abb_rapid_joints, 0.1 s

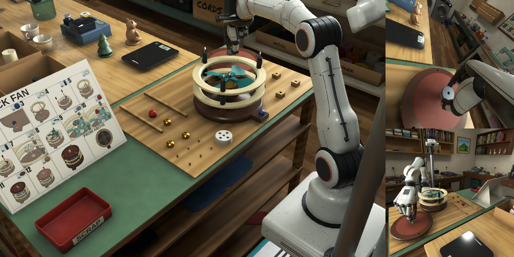R joints 25 28 74 -20 48 0, 736 -320 81, 0 -1 -100, 83 -56 1, 25, tips 21 34 176, 22 97 178, 9 64 89, -15 61 80, -31 59 72. Torso joints 305. Base. Camera -240 860 883, 56 -54 -62, -71 -70 -3
MoveAbsJ [25.4,27.8,74.2,-20.5,47.7,0.2], vmax, fine, tool0;
g_MoveTo 24.5;
Set_thumb [21.3,34.5,176.3];
Set_index [21.7,96.7,177.6];
Set_middle [9.1,63.9,89.2];
Set_ring [-14.8,61.1,79.6];
Set_little [-31.0,59.0,72.5];
Set_torso [304.8];
Set_base [0.0,0.0,0.0];

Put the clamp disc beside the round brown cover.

MoveAbsJ [25.4,27.8,74.6,-20.4,47.4,0.3], vmax, fine, tool0;
g_MoveTo 9.2;
Set_thumb [22.3,42.6,174.7];
Set_index [22.5,88.9,176.3];
Set_middle [9.2,64.0,89.2];
Set_ring [-15.1,61.6,79.1];
Set_little [-30.3,58.9,72.5];
Set_base [0.1,0.0,0.0];
